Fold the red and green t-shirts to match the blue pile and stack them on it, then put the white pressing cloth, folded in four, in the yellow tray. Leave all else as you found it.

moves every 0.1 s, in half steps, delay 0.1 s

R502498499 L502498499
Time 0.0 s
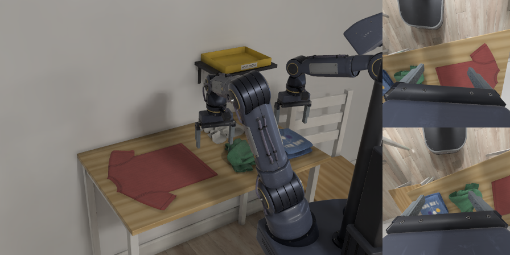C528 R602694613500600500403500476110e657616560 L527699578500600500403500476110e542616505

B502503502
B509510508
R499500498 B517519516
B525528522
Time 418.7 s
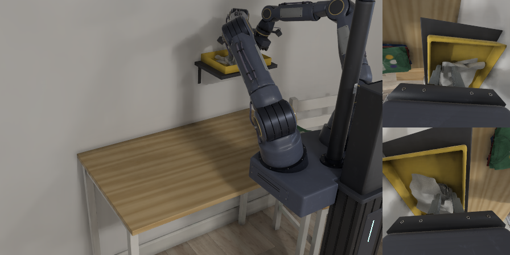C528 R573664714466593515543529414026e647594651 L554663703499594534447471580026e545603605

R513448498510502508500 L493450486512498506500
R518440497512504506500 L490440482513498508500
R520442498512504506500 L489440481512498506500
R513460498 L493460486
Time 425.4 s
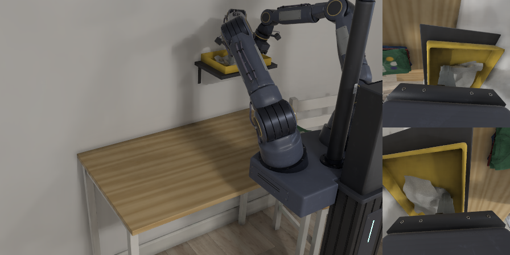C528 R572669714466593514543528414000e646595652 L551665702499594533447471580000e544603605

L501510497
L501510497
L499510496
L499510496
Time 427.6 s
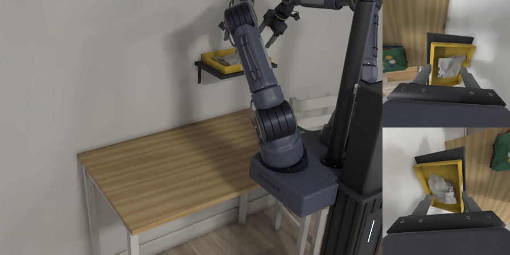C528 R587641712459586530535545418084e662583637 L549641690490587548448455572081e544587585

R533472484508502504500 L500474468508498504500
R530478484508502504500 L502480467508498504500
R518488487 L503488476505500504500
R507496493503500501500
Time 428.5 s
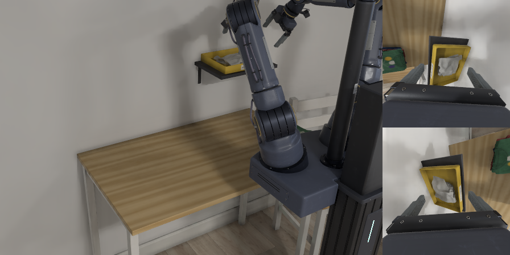C528 R594636709457583536533552421110e670579628 L549636683486584553449448569110e544582575

L502498496
hold
hold
hold
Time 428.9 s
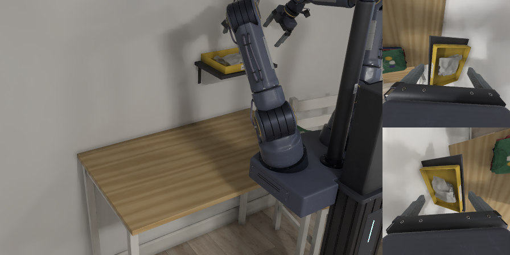C528 R594635709457583536533552421110e670579628 L550636683486584553449448569110e544582575

R473510504493500497483 L498510518496500498483
R448522512488498494467 L496522539492502496467
R438532519487496492500 L493530549491502494500
R444530517488496494460 L493530546491502494460
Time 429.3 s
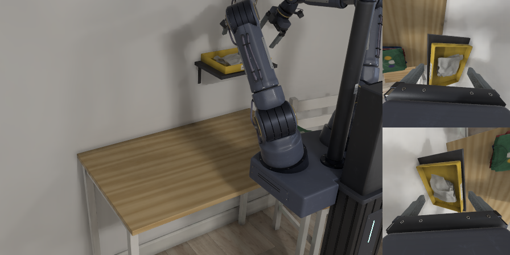C528 R587639711459586531535546418103e665581634 L549639689489586550448452571110e544585581

R448528512488496494464 L495528542491502494460
R452530511487496492468 L496528539489502495460
R455534512487496492500 L495532538491502494470
R458534512488498494485 L493534536492502496474
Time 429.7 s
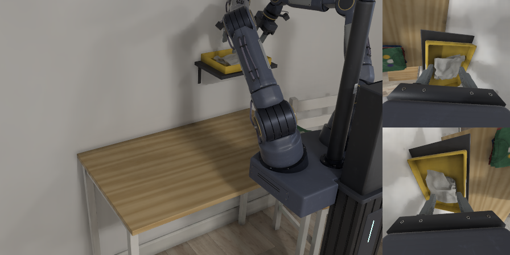C528 R577645714463590522539537416052e652588644 L548645697493590544447459575064e544593593

R461534510488498494500 L493536536492502496500
R462536509487496492489 L493536536492502496488
R467538508487496492500 L492538535494502495500
R470538509488496494500 L493538529495502496500
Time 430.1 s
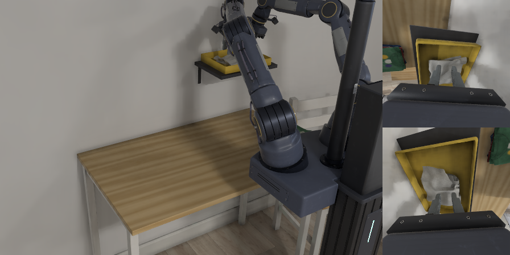C528 R567654718469594511544525414026e641596652 L546654707497593537447467578026e546603605

R483522504493498497500 L496524515
R496506498 L499506503
hold
R501498497500500500500 L502496496500500500500
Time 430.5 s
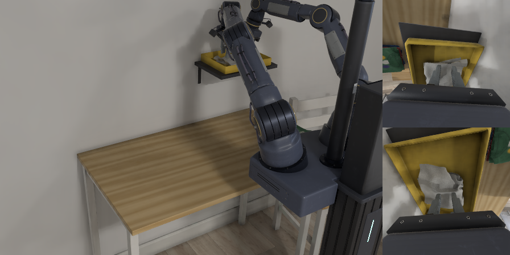C528 R564658719470595507545520413026e634603656 L545658710499593536447469579026e547610611

hold
hold
hold
hold
R502500496 L499502496
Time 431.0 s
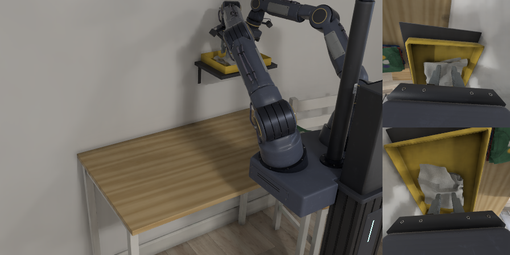C528 R564658719470595506545520413026e634603656 L546658710499594535447469579026e547610611

R502506496 L501506497
R501510497 L501508497
R501510497 L501510497
R501510497 L499510496
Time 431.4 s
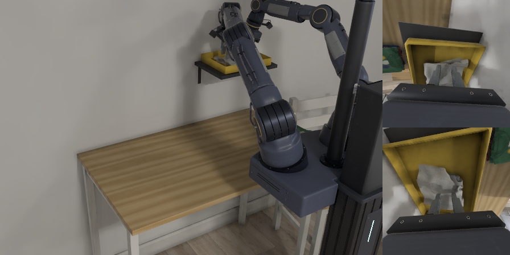C528 R564659719470595506545520413026e634603656 L546659710499594535447469579026e547610611

R501510497 L499510496
R501510497 L501510497
R501510497 L501510497
R502510496 L502510496
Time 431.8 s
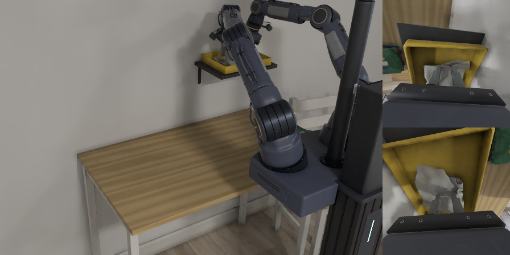C528 R564662719470595506545520413026e635604657 L545662710499594535447469579026e546610611

R502510496 L501510497
R501508497 L499510496500498500500
R501510497 L499510496
R501510497 L501508497
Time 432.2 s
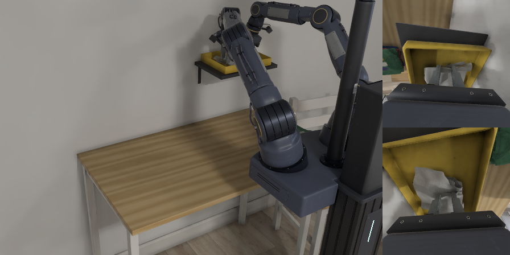C528 R564664719470595506545520413026e635604657 L545665710498594535447469579026e545610611

R501510497 L501510497
R501510497 L501510497
R502510496 L501510497
R502510496 L501510497
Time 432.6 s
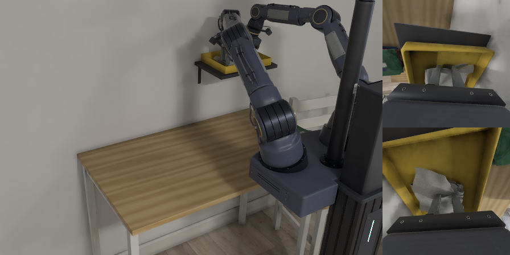C528 R564667719471595506545520413026e635604657 L545667710498594535447469579026e545610611

R501512497 L499510496
R501514497 L499510496
R501498497 L499496498
hold
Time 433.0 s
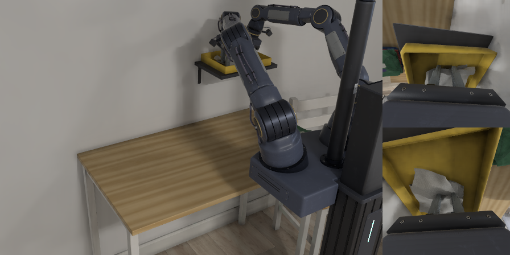C528 R565667719470595507545520413026e635604658 L546668710498593535447469579026e545610611

L502496499
hold
hold
hold
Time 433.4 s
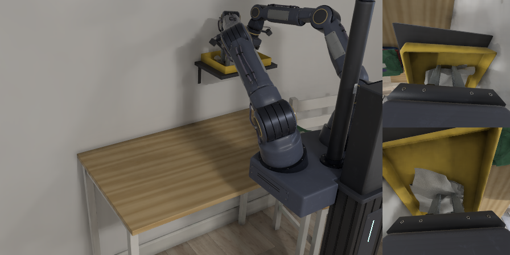C528 R564667719471595506545520413026e635604657 L546668710498594535447470579026e545611611

R501480497503500501500 L499478496
R502458496506500501500 L500456493501500502500
R504444495507500503500 L500442490
R508442494505502504517 L500440486504500502517
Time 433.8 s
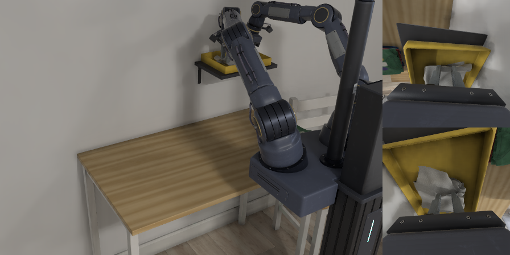C528 R565662719470595509545522414026e636602656 L545662710498594535447469579026e546609610

R523438494510504508500 L500438476508500504500
R540434492517504510534 L503434462512498506534
R560434485520504511500 L508432445515498507500
R567440481520504511526 L510438437513498508540
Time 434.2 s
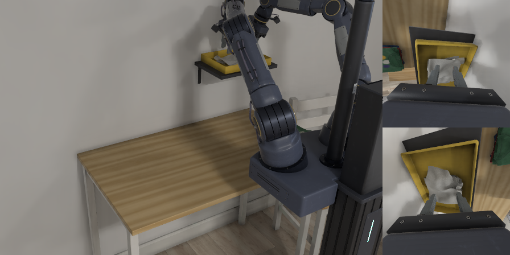C528 R569651718466593516542531415050e644594651 L545651705495591540448463577033e545601603

R565450477516504509500 L508450438512498506530
R559460476512504506519 L510460444509498506532
R555468474512504506500 L511466446508498504500
R553470471511502505519 L511470446508498504520
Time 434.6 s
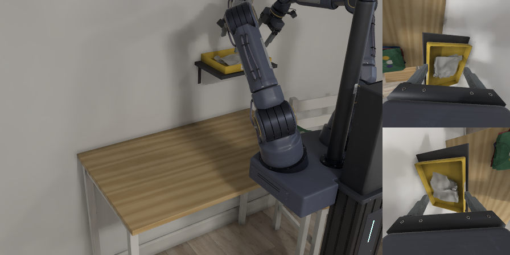C528 R584639713460587529536544418093e659584639 L548639692489587549449453572094e544588587

R552476466511502505500 L510476444508498504500
R546482468509502506500 L512484450507498503500
R528492478505502504500 L509492467504500502500
hold
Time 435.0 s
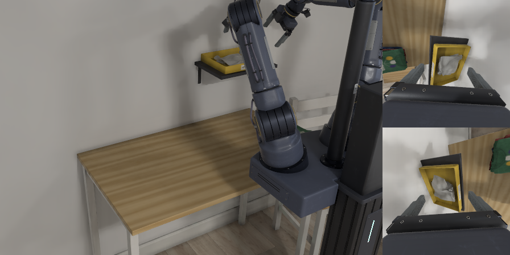C528 R595635707457582536533552421110e670579628 L551635681486583553449448568110e545581574

R500500500
hold
hold
hold
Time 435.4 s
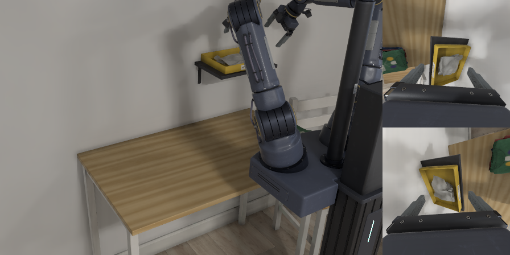C528 R595635707457583536533552421110e671579627 L550635681486583553449448569110e545581572

R523500467 L506500457
R546504436499500498500 L511504417499500498500
R556502420 L515502395499500498500
R556504422497500499500 L514506398497500499500
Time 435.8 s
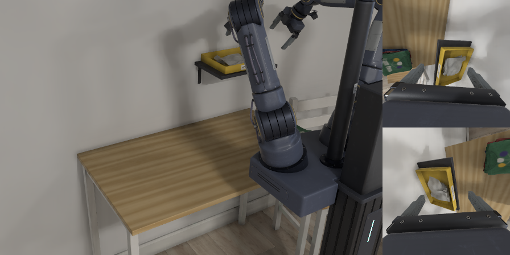C528 R601635699457583536533552421110e676578620 L552635670486584553449448569110e545578565

R555506428 L512508404496500498500
R554508431496498498500 L512508404
R555506428 L512506402497500499500
R551504430 L514506408497500499500
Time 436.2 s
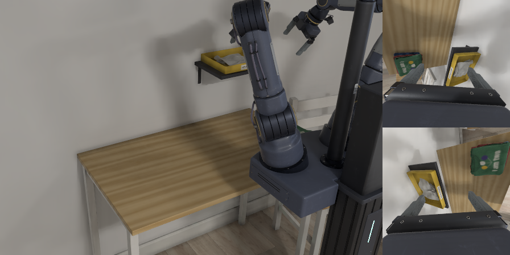C528 R613637683457584534534550420110e686577604 L555637649487584552449449569110e545576545

R533504453497500499500 L509504440
L502502479497500499500
R499500503499500498500
hold
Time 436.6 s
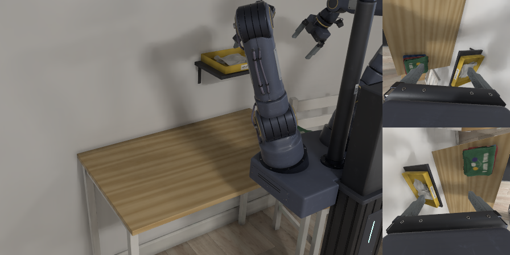C528 R619638676457584534534549420110e691578594 L557638639487585551449450570110e546576534

R501498497
hold
hold
hold
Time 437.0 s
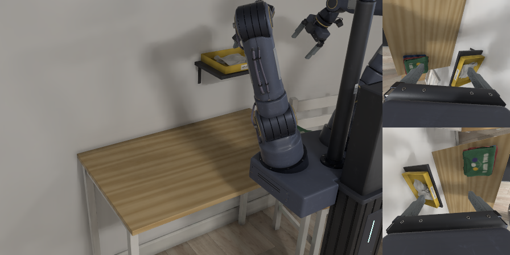C528 R619638676458584534534549420110e691578595 L556638639487585551449451570110e545576534

hold
hold
hold
hold
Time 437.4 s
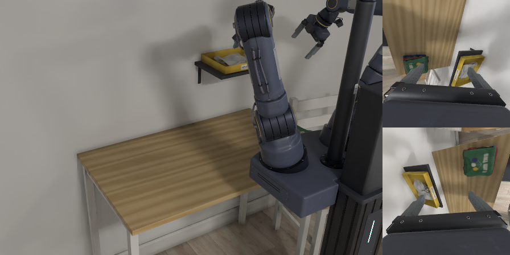C528 R619638676458584534534549420110e691578595 L556638639487585551449451570110e545576534

hold
hold
hold
hold
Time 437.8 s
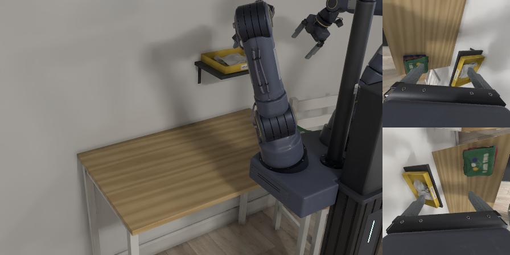C528 R619638676458584534534549420110e691578595 L556638639487585551449451570110e545576534

done
